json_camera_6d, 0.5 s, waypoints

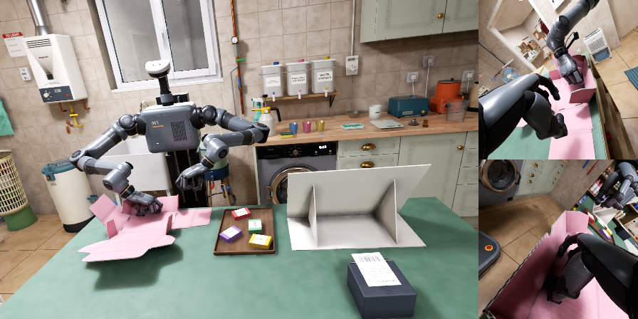R -401 252 1201, 11 93 34, 99 -11 -2, 27, tips 17 16 108, 27 76 109, 6 44 75, -13 40 67. L -215 136 1145, -13 95 28, 93 2 37, 16, tips 17 -24 108, 26 -69 109, 6 -44 75, -13 -40 67. Base. Camera 614, -10 -93 -35
{"right": {"position": [-0.401, 0.252, 1.201], "rotation": [-0.021, -0.339, 0.941, 0.993, -0.114, -0.019], "gripper": 0.027, "thumb": [0.017, 0.016, 0.108], "index": [0.027, 0.076, 0.109], "middle": [0.006, 0.044, 0.075], "ring": [-0.013, 0.040, 0.067]}, "left": {"position": [-0.215, 0.136, 1.145], "rotation": [-0.349, -0.305, 0.886, 0.928, 0.015, 0.371], "gripper": 0.016, "thumb": [0.017, -0.024, 0.108], "index": [0.026, -0.069, 0.109], "middle": [0.006, -0.044, 0.075], "ring": [-0.013, -0.040, 0.067]}, "base": [0.000, 0.000, 0.000]}

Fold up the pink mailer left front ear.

{"right": {"position": [-0.403, 0.261, 1.205], "rotation": [-0.021, -0.340, 0.940, 0.994, -0.104, -0.015], "gripper": 0.031, "thumb": [0.018, 0.015, 0.109], "index": [0.027, 0.082, 0.113], "middle": [0.006, 0.044, 0.074], "ring": [-0.013, 0.040, 0.066]}, "left": {"position": [-0.133, 0.139, 1.154], "rotation": [-0.562, -0.246, 0.790, 0.801, 0.079, 0.594], "gripper": 0.026, "thumb": [0.017, -0.017, 0.108], "index": [0.026, -0.075, 0.109], "middle": [0.006, -0.044, 0.074], "ring": [-0.013, -0.040, 0.066]}, "base": [0.000, 0.000, 0.000]}
